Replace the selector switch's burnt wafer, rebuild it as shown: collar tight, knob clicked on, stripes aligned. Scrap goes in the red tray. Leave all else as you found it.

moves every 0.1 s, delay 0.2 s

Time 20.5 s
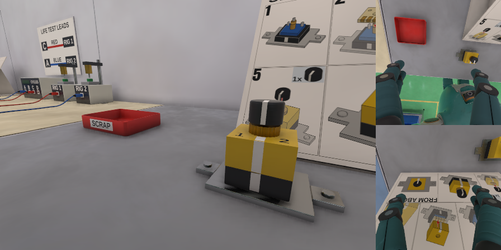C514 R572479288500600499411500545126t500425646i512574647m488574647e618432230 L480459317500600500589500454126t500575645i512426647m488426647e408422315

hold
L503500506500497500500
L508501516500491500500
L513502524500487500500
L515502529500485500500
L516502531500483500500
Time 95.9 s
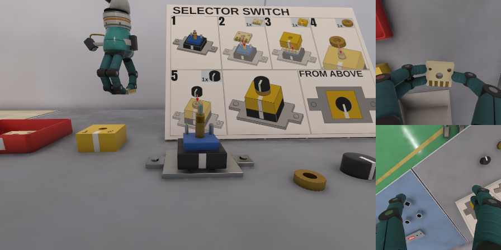C514 R593479288500600499411500545126t500425646i512574647m488574647e622435221 L455504360500600501522499598041t500531629i512473631m488473630e394441314

L499494462499518500500
L500494461499518500500
L501495461499518500500
L503495462500518500500
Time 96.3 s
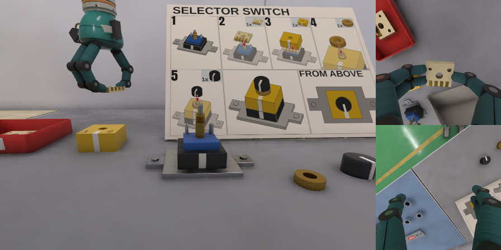C514 R593479288500600499411500545126t500425646i512574647m488574647e622435221 L454502343500600501547499588041t500531629i512473631m488473630e387441307

L507495463500518500500
L512496463499518500500
L516496465499518501500
L521496469499519501500
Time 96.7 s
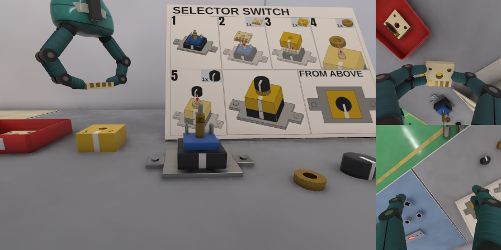C514 R593479288500600499411500545126t500425646i512574647m488574647e622435221 L456499326500600501570499572041t500531629i512473631m488473630e385441304

L526497472499519500500
L530497476499518499500e527489521
L533498480500518500500e534486524
L535499484500518500500
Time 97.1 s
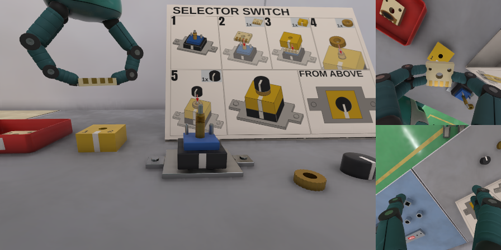C514 R593479288500600499411500545126t500425646i512574647m488574647e622435221 L466498313500600500587500549041t500531629i512473631m488473630e393437312

L537499488499518500500
L538499491499518499500
L538500492500518499500
L537500493500515500500e543493515
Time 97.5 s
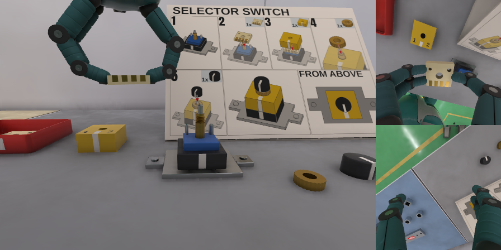C514 R593479288500600499411500545126t500425646i512574647m488574647e622435221 L482497306499600500597501524041t500531629i512473631m488473630e411433322

L534501494500511500500e538493511
L526504496500506499500
L515510497
L506510499
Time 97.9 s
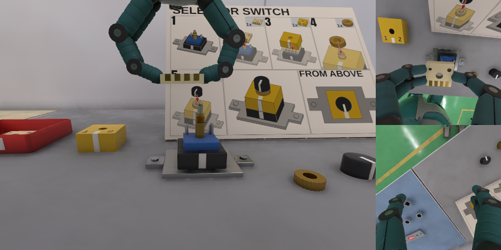C514 R593479288500600499411500545126t500425646i512574647m488574647e622435221 L497498303499600500600501504041t500531629i512473631m488473630e428431328

L502505500
hold
hold
hold
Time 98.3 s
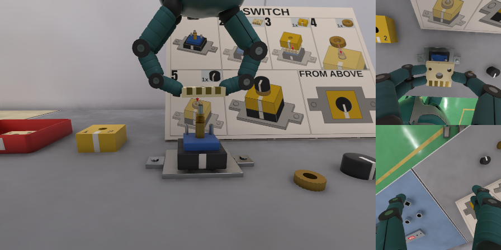C514 R593479288500600499411500545126t500425646i512574647m488574647e622435221 L500501302500600500600500503041t500531629i512473631m488473630e430432329

hold
L499501499
L498503499
L499509500
L500514500
L500517500
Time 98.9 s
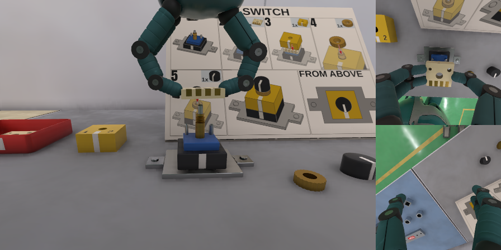C514 R593479288500600499411500545126t500425646i512574647m488574647e622435221 L499502302500600500600500503041t500531629i512473631m488473630e430433329

L500517500t500495499
L500515500
L500513500
L500512500
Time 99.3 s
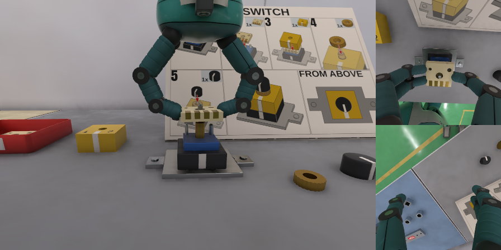C514 R593479288500600499411500545126t500425646i512574647m488574647e622435221 L499509302500600500600500503042t500531630i512473631m488473630e431436330

L500510500
L500506500
hold
hold
